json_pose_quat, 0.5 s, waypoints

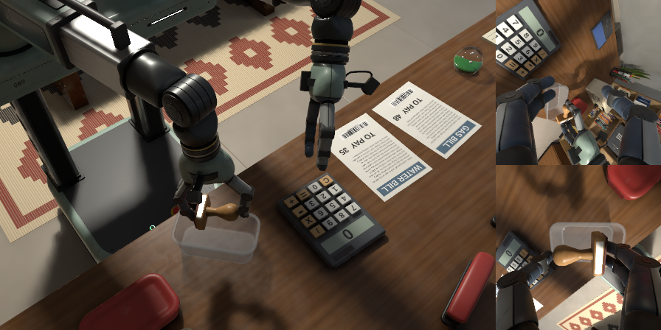R 626 -55 126, 16 1 -99, -71 -70 -12, 73, tips 0 -47 146, 12 43 146, -12 43 147. L 702 104 233, 44 -45 -77, 60 -50 63, 70, tips 0 44 146, 12 -43 146, -12 -43 147. Camera 1029 -300 859, -48 38 -79, 62 78 -1
{"right": {"position": [0.626, -0.055, 0.126], "rotation": [0.037, -0.918, 0.387, -0.072], "gripper": 0.073, "thumb": [0.000, -0.047, 0.146], "index": [0.012, 0.043, 0.146], "middle": [-0.012, 0.043, 0.147]}, "left": {"position": [0.702, 0.104, 0.233], "rotation": [0.316, 0.857, 0.390, 0.115], "gripper": 0.070, "thumb": [0.000, 0.044, 0.146], "index": [0.012, -0.043, 0.146], "middle": [-0.012, -0.043, 0.147]}}

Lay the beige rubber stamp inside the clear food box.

{"right": {"position": [0.619, -0.061, 0.103], "rotation": [0.002, -0.912, 0.409, 0.000], "gripper": 0.058, "thumb": [0.000, -0.032, 0.145], "index": [0.012, 0.032, 0.146], "middle": [-0.012, 0.032, 0.146]}, "left": {"index": [0.012, -0.043, 0.147]}}
